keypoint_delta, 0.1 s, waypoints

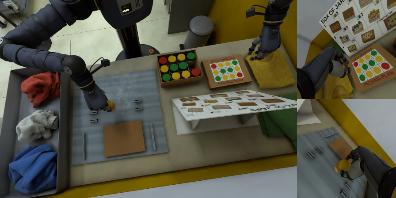R -223 599 149, 1 100 -3, 42 -3 -91, 24, tips 15 19 124, 15 71 125, 6 43 64, -10 41 57, -21 40 52. L 449 578 371, 0 100 0, -15 0 99, 4, tips 15 -33 124, 16 -60 125, 6 -44 74, -10 -40 66, -21 -39 59. Base. Camera 733, -5 96 28, 100 6 0

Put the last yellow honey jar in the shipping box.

R521484512505499487490500511t501514498i502487497m500500500r500500500l500500500 L501501500497500504499500495t500500500i500500500m500500499r500500500l500500500 B500500500
